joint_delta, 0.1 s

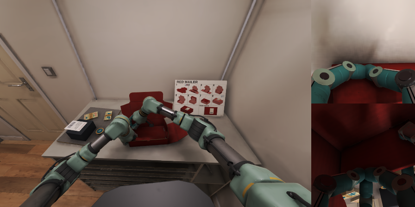R joints 65 6 -68 69 93 -80 -44, 585 103 83, 13 51 -85, -54 76 37, 1, tips 0 -5 146, 6 6 147, -8 9 146. L joints 41 23 -49 107 81 -130 -41, 514 129 33, 31 0 -95, 74 63 24, 2, tips 0 7 144, 5 1 141, -12 -9 143. Torso joints 435. Base. Camera 106 -9 634, 79 -7 -61, -9 -100 0

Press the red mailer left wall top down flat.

R490486488471492497490499t500503499i496497498m507492498 L496499501491494510487529t500471478i467515469m527519475 T499 B500500500
